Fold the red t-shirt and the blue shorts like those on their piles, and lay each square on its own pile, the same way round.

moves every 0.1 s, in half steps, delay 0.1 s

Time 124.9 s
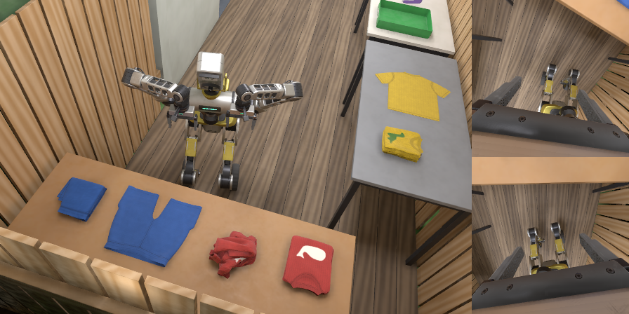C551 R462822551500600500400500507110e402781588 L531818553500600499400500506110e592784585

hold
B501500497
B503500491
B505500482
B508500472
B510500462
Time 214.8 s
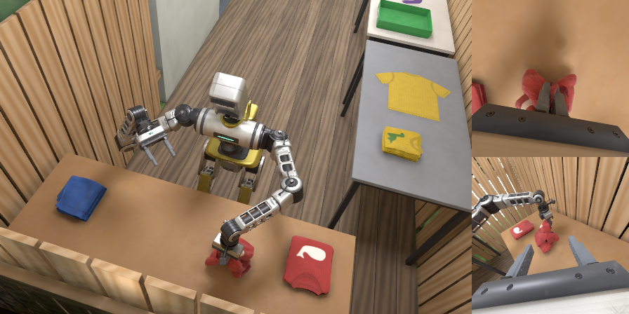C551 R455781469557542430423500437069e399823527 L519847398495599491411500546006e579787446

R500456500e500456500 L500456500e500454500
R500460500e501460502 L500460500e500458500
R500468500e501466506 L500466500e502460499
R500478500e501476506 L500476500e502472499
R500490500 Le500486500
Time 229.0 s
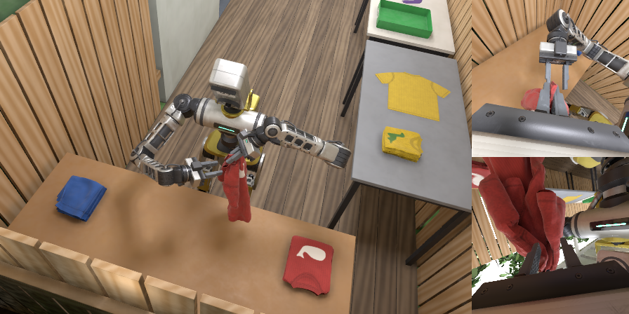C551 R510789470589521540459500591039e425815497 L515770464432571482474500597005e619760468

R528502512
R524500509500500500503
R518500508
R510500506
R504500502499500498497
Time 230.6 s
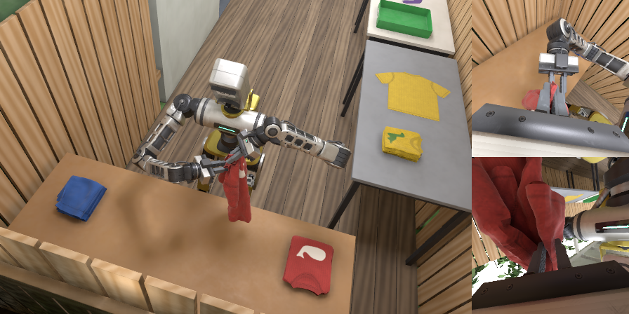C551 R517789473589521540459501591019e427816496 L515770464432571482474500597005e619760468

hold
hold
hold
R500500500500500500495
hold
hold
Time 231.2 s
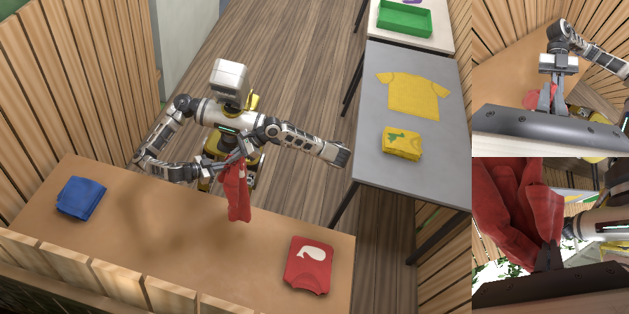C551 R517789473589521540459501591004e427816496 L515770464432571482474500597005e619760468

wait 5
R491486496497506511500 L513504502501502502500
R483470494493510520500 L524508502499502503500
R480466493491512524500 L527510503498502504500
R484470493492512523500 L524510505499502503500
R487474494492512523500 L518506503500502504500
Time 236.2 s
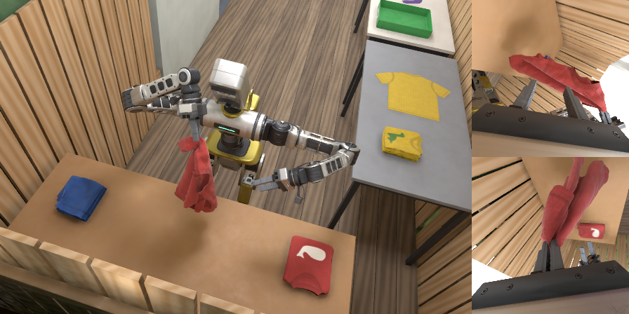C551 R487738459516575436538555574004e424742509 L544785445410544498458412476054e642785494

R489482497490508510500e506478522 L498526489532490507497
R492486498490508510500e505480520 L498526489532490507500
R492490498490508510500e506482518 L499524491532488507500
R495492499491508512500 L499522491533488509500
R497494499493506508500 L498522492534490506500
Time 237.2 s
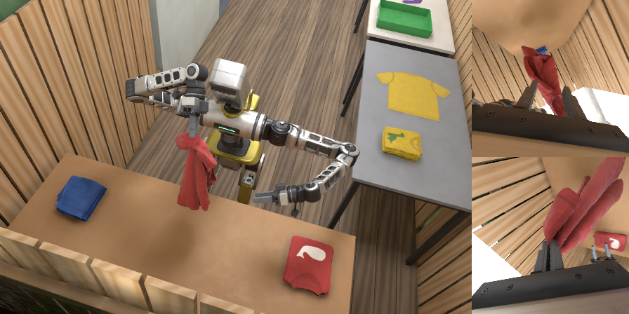C551 R484734458499568427536568563004e426735515 L543798440405532504477445419048e641786492

L488520495537492500500
L485518495536492502500
L484518496536492502500
L483518498535492501497
R500500500 L483518498537492500500
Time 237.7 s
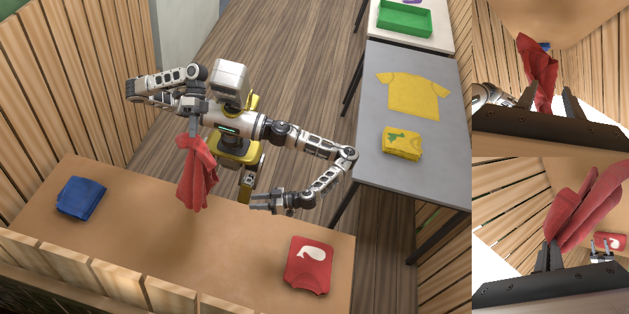C551 R484734458499568427536568563004e426735515 L539802439405529508484473405048e640787488

Re498500501 L481518499538492501500e493494483
L485516497531492501500
L492506498516496500500
hold
hold
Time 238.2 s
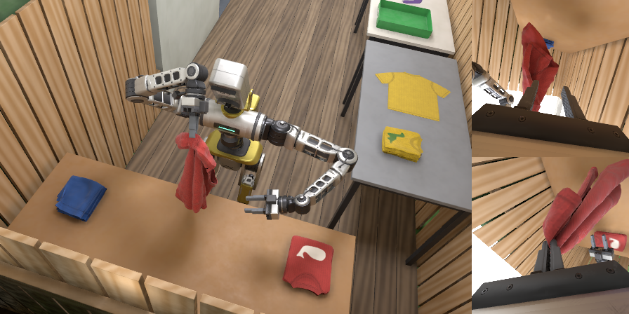C551 R484734458499568427536568563004e426735515 L535806438404526510490501401045e638786485

hold
hold
hold
hold
hold
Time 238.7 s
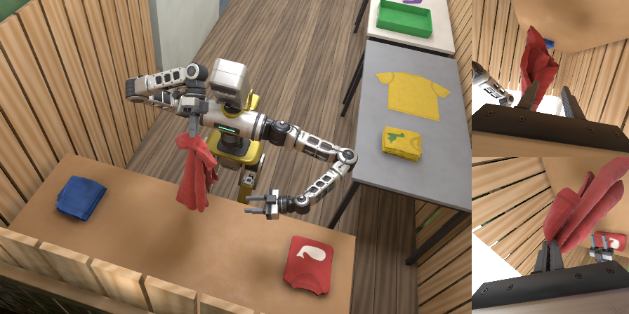C551 R484734458499568427536568563004e426735515 L535806438404526510490500401045e638786485

hold
hold
hold
hold
hold
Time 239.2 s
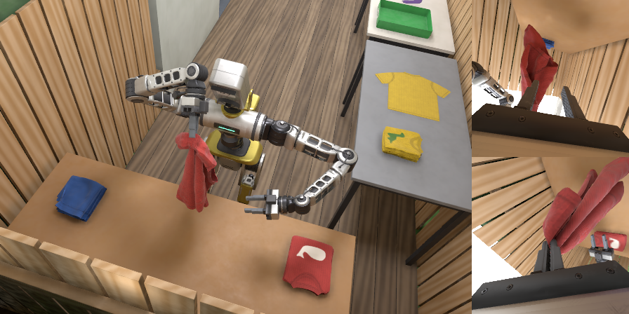C551 R484734458499568427536568563004e426735515 L535806438404526510490500401045e638786485

hold
hold
hold
hold
hold
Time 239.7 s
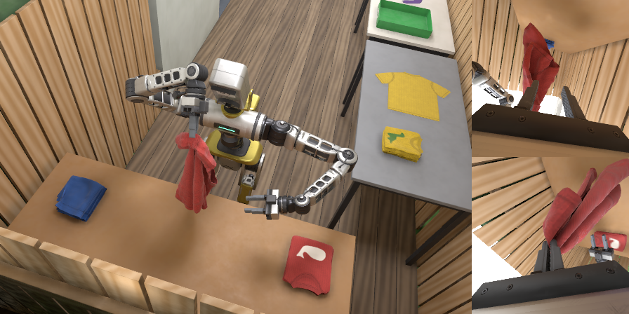C551 R484734458499568427536568563004e426735515 L535806438404526510490500401045e638786485

hold
hold
hold
hold
hold
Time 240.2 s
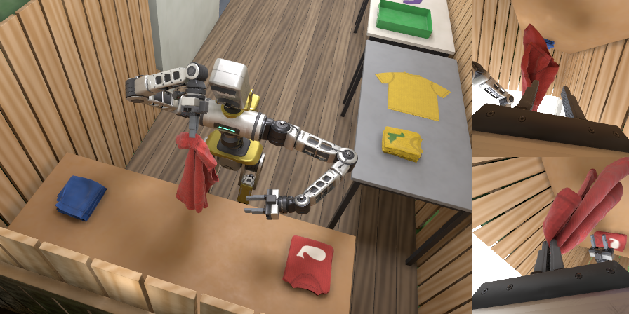C551 R484734458499568427536568563004e426735515 L535806438404526510490500401045e638786485

hold
hold
hold
hold
hold
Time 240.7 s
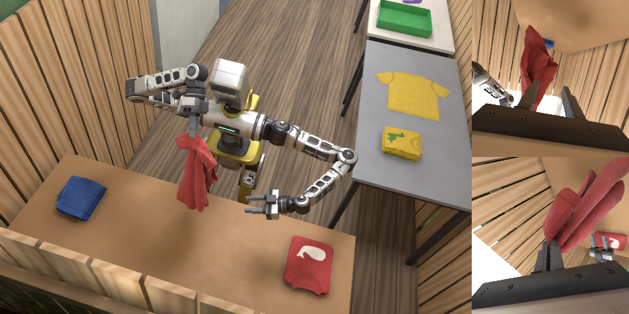C551 R484734458499568427536568563004e426735515 L535806438404526510490500401045e638786485

hold
hold
hold
hold
hold
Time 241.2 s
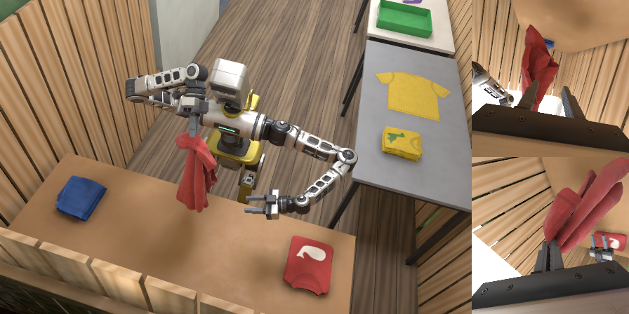C551 R484734458499568427536568563004e426735515 L535806438404526510490500401045e638786485

hold
hold
hold
hold
hold
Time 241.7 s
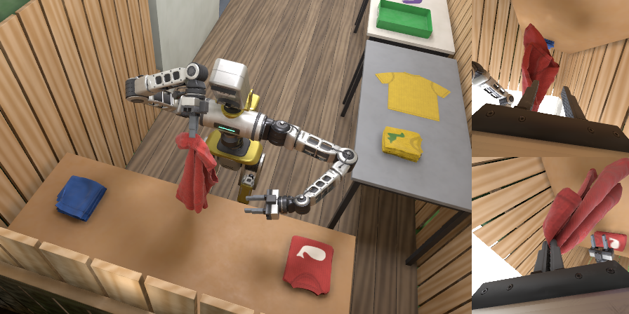C551 R484734458499568427536568563004e426735515 L535806438404526510490500401045e638786485

hold
L481502515500508500500
L462504531498516501500
L455504538498520501500
L455504538500520500500
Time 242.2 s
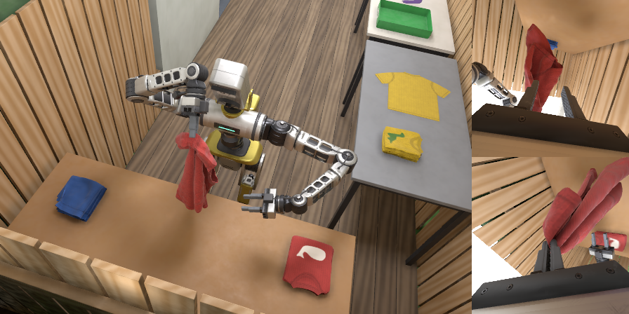C551 R484734458499568427536568563004e426735515 L531807442405526515484500401045e636786482

L455504538500520500500
L455502538500520500497
L456502537500520500500
L456504537500520500500
L456504537500520500500
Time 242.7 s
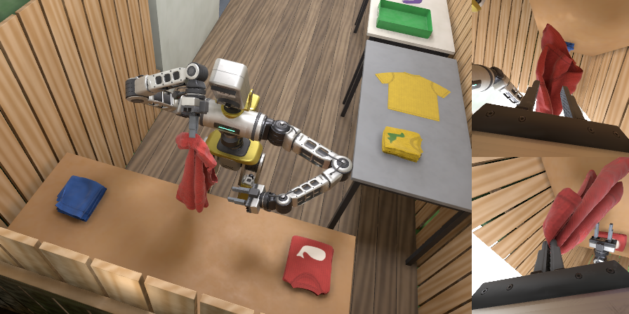C551 R484734458499568427536568563004e426735515 L518808453410526535464500407042e628785470

L460504535500520500500
L475502521
hold
hold
L500500500
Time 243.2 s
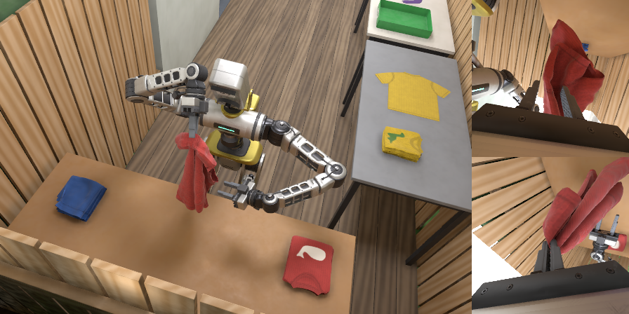C551 R484734458499568427536568563004e426735515 L511808458414526544454500411042e623785465

hold
hold
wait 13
L482504508e487494489
L463506519500502500500e479494480
L456508523e469498474
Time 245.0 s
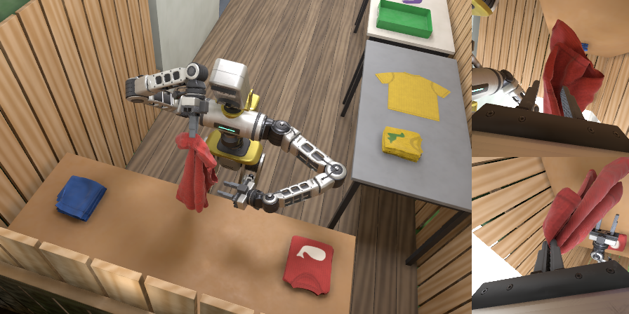C551 R484734458499568427536568563004e426735515 L509809460414526544454499411042e620785463

L459510521e474502478
L463508519e472502479
L466506517e476500482
L473504513
L478506510
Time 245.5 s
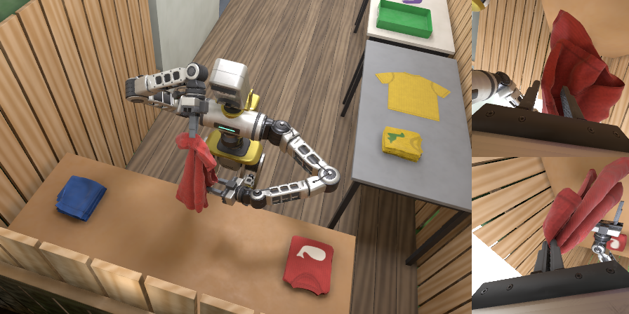C551 R484734458499568427536568563004e426735515 L499811464415526545453500412042e615785458

L483504507501500502500
L489502504
hold
hold
L500500500500500500491
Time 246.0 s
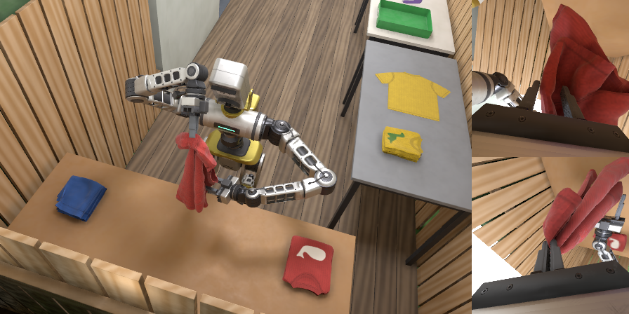C551 R484734458499568427536568563004e426735515 L495811466414525545453500412042e612786456

hold
hold
hold
L500500500500500500489
hold
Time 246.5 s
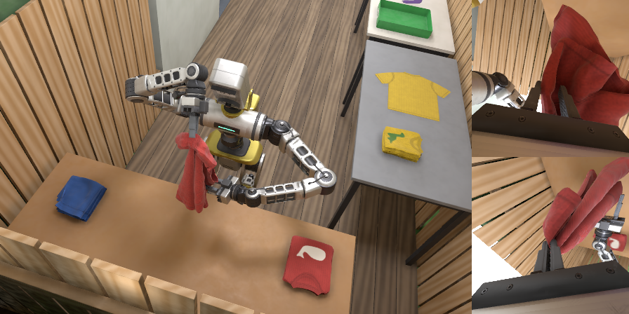C551 R484734458499568427536568563004e426735515 L495811466414525545453500412033e612786456

L500500500500500500490
hold
L500500500500500500497
hold
L500500500500500500495
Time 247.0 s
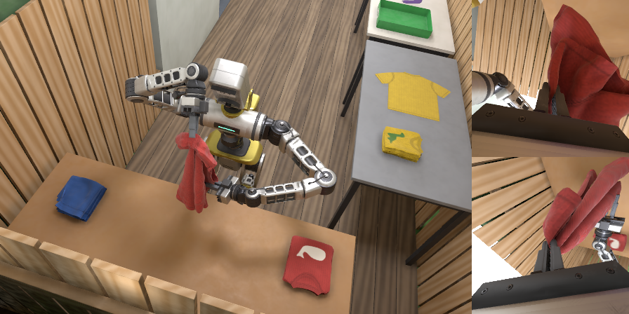C551 R484734458499568427536568563004e426735515 L495812466414525545453500412008e612786456

hold
hold
hold
hold
hold
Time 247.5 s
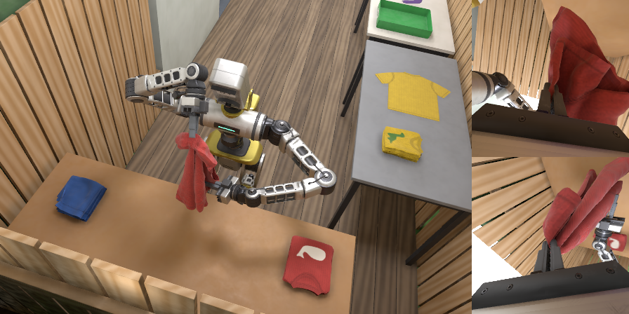C551 R484734458499568427536568563004e426735515 L495812466414525545453500412003e612786456

hold
hold
hold
hold
hold
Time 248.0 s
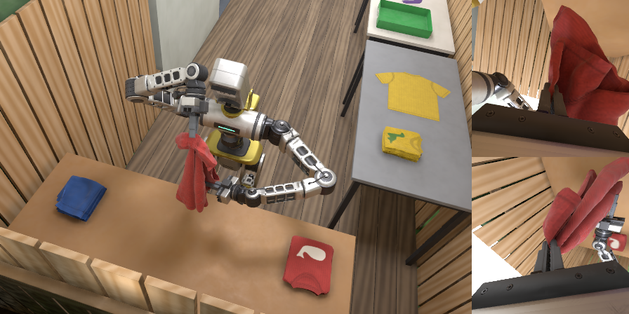C551 R484734458499568427536568563004e426735515 L495812466414525545453500412003e612786456

hold
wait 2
R491500501503500501500 L524484489493492492500
R479502500 L544470477487484485500
R476504502503500501500 L551464473483482482500
R476506502e486504515 L550464474486482483500
